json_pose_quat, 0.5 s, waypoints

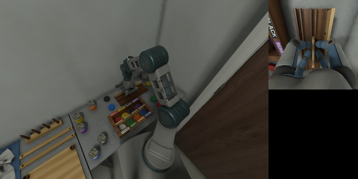R 560 13 53, 0 0 -100, 89 -46 0, 27, tips 0 -22 158, 23 0 157, 0 23 157, -22 0 158. Base. Camera 13 139 759, 61 -20 -77, -31 -95 0
{"arm": {"position": [0.560, 0.013, 0.053], "rotation": [0.000, 0.853, 0.522, 0.000], "gripper": 0.027, "thumb": [0.000, -0.022, 0.158], "index": [0.023, 0.000, 0.157], "middle": [0.000, 0.023, 0.157], "ring": [-0.022, 0.000, 0.158]}, "base": [0.000, 0.000, 0.000]}

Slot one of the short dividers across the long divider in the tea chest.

{"arm": {"position": [0.560, 0.013, 0.052], "gripper": 0.000, "thumb": [0.000, -0.013, 0.156], "index": [0.015, 0.000, 0.156], "middle": [0.000, 0.014, 0.156], "ring": [-0.012, 0.000, 0.155]}}
